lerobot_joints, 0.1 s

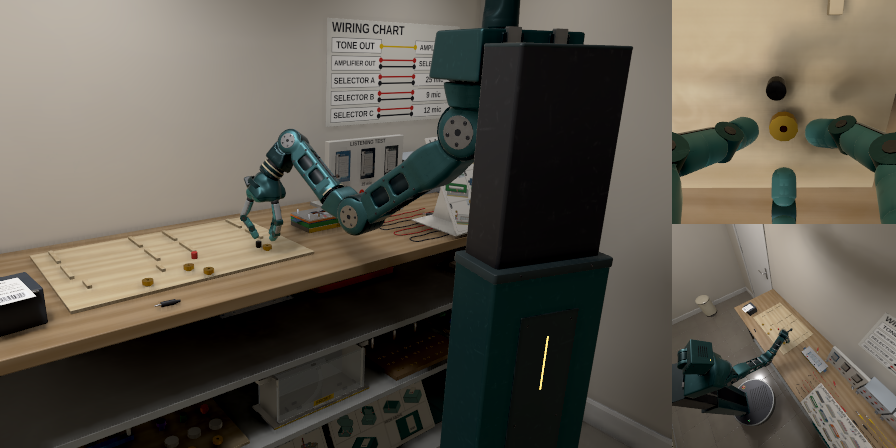R joints -26 45 83 30 -99 141, 541 284 56, 0 -1 -100, -22 -98 0, 38, tips 0 -29 152, 23 13 152, -22 13 152. Torso joints 598. Base. Camera -798 619 503, 89 -35 -29, -36 -93 2
{"j1.pos": -25.9, "j2.pos": 44.8, "j3.pos": 82.7, "j4.pos": 30.2, "j5.pos": -98.6, "j6.pos": 140.9, "grip.pos": 25, "thumb_x.pos": 0.0, "thumb_y.pos": -29.2, "thumb_z.pos": 152.3, "index_x.pos": 22.6, "index_y.pos": 13.0, "index_z.pos": 152.3, "middle_x.pos": -22.5, "middle_y.pos": 13.0, "middle_z.pos": 152.0, "t1.pos": 598.2, "forward.pos": 0.0, "left.pos": 0.0, "turn_left.pos": 0.0}

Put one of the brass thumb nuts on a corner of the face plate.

{"j1.pos": -25.9, "j2.pos": 44.6, "j3.pos": 82.6, "j4.pos": 30.2, "j5.pos": -98.3, "j6.pos": 140.7, "grip.pos": 25, "thumb_x.pos": 0.0, "thumb_y.pos": -28.2, "thumb_z.pos": 152.3, "index_x.pos": 22.3, "index_y.pos": 13.5, "index_z.pos": 152.4, "middle_x.pos": -21.5, "middle_y.pos": 13.0, "middle_z.pos": 152.0, "t1.pos": 598.2, "forward.pos": 0.0, "left.pos": 0.0, "turn_left.pos": 0.0}
